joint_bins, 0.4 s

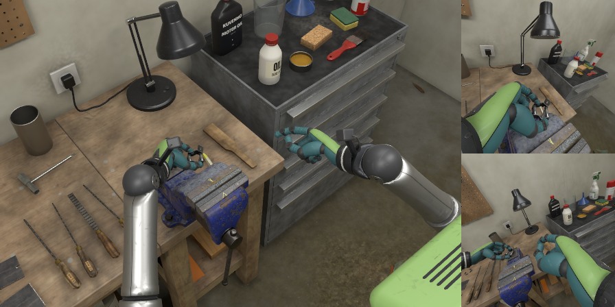R joints 40 32 -26 128 33 -81 94, 550 -97 309, 34 74 -58, 91 -42 0, 0, tips 33 78 95, 29 110 121, 6 40 64, -10 37 59, -22 37 55. L joints 54 20 -31 76 60 -63 41, 708 57 229, -2 -73 -68, -100 2 1, 19, tips 17 -24 124, 16 -71 125, 6 -44 63, -10 -43 56, -22 -42 51. Camera 18 311 1129, 57 -29 -77, -47 -88 -1

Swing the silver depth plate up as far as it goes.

129 133 135 131 136 124 127 0 128 128 128 128 128 128 128 128 128 128 128 128 128 128 128 129 120 129 96 88 155 157 11 128 128 128 128 128 128 128 128 128 128 128 128 128 128 128
